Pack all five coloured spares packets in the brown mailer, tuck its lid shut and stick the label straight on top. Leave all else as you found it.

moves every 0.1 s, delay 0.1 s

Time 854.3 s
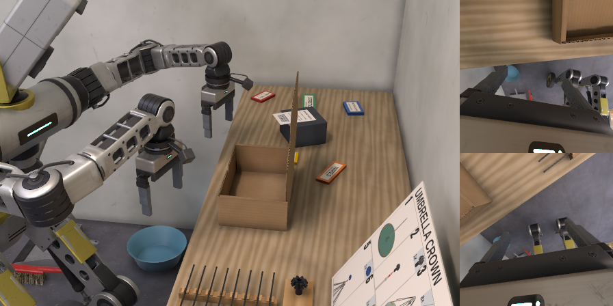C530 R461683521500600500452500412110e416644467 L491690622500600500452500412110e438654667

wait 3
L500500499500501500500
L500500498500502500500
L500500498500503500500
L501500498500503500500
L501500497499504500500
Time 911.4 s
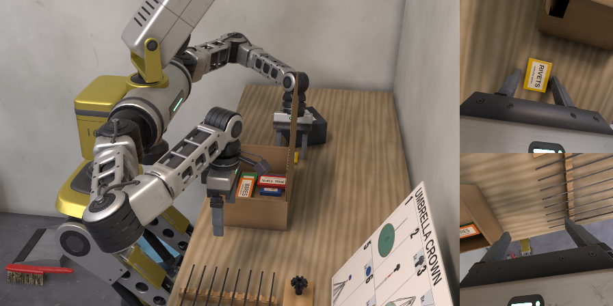C530 R495683504500600500479500402110e449647452 L543715622494594466402500517047e502657697

hold
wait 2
L492480507500500500490
L483461513
L480456513500497500500
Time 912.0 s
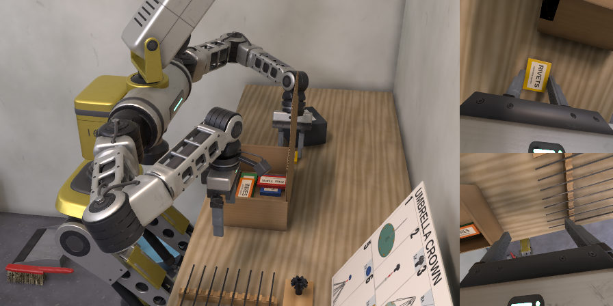C530 R495683504500600500479500402110e449647451 L541712623494594466402500517044e500656698

L483463508500494501500
L486470500500489501500
L488475494500485500500
L490478491500483500500
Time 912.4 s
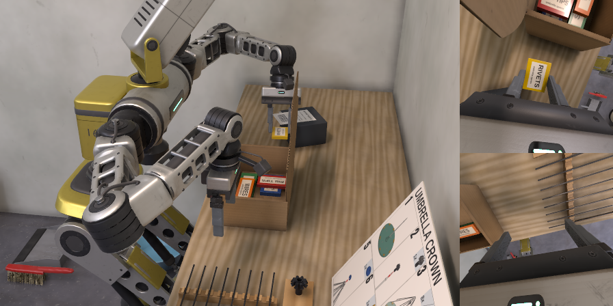C530 R495683504500600500479500402110e449647451 L534696626497594466400500508044e492651703

L491480489500482501500
L492482487500482501500
L493484487500482500500
L493487486500482500500
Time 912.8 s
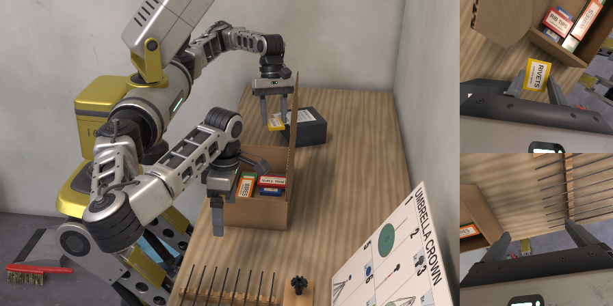C530 R495683504500600500479500402110e449647451 L530686621507594467402500478044e494650702

L494489485499481500500
L495492483499481500500
L495495482500482500500e522494487
L496499480500482500500
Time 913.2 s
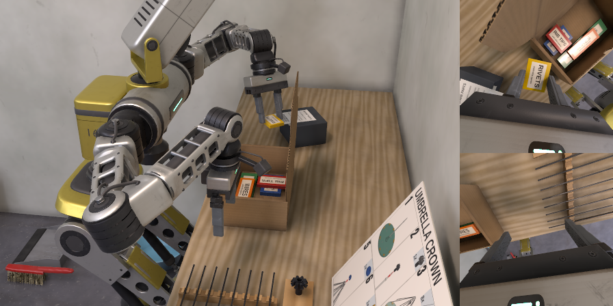C530 R495683504500600500479500402110e449647451 L527682615516594469411500455044e499649699

L497502479500481500500
L498504478499481501500
L498505478499482501500
L498506478500482500500
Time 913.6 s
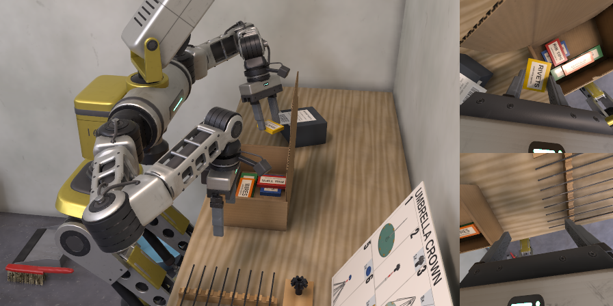C530 R495683504500600500479500402110e449647451 L526682606523594475426500432044e512647690

L498506477500481499500
L498507477500481500500
L498507477499481500500
L498506477499481500500
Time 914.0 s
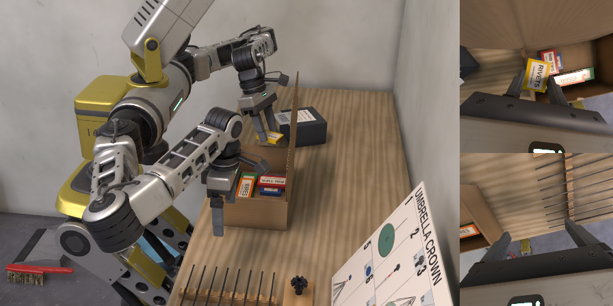C530 R495683504500600500479500402110e449647451 L525685597529594482448500415044e525646676

L497506478500482500500
L498506478500482500500e516494460
L498506479500483500500
L498504487500489500500
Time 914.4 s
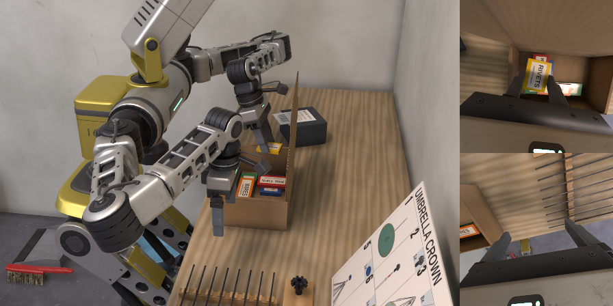C530 R495683504500600500479500402110e449647451 L524688587533594491473500404044e534644658

hold
L500500500
hold
L501503500
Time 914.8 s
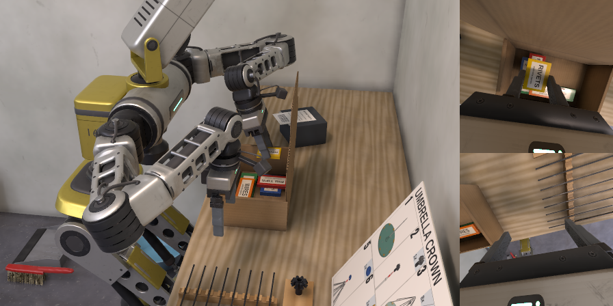C530 R495683504500600500479500402110e449647451 L523689584534594494483500402044e535644652

L506522499
L510541498
L509544499
L504535500
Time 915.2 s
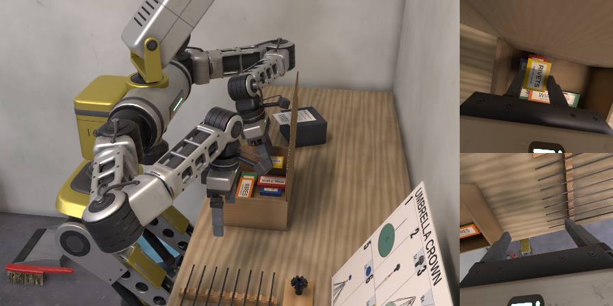C530 R495683504500600500479500402110e449647451 L526698583534594494483500402044e535649652

L501521500
L500509500500500500510
L500503500500499500507
hold
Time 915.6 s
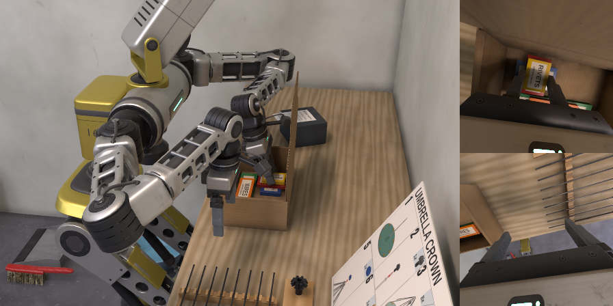C530 R495683504500600500479500402110e449647451 L527708583534594494483500402054e535655653

hold
hold
hold
R500498500 L500498500e500496500
R500492500e500492501 L500492500e500489501
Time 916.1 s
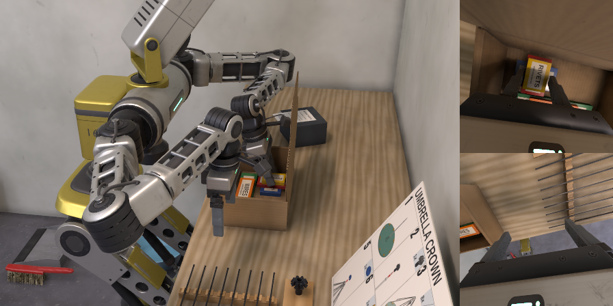C530 R495683504500600500479500402110e449647451 L527709583534594495483500401051e535656653

R500485500e500484500 L500484500e500482501
R500478500e500479500 L500477500e500478501
R500473500e501476500 L500473500e500475501
R500472500e501475500 L500473500e500475501
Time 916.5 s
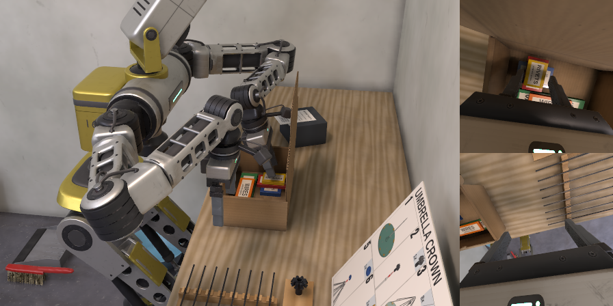C530 R495675504500600500479500402110e449641451 L527701583534594494483500401051e535649653

R500475500e501476500 L500475500e500476501
R500477500e500477500 L500477500e500477501
R500479500e500478500 L500479500e500478501
R500482500e499478500 L500482500e500480501
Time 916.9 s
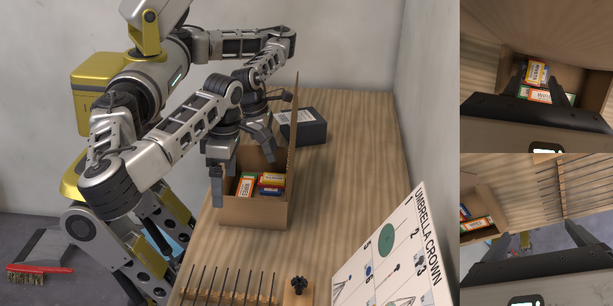C530 R495664504500600500479500402110e449630452 L527690583534594494483500401051e535638653

R500489500e498484500 L500489500e500486501
hold
hold
hold
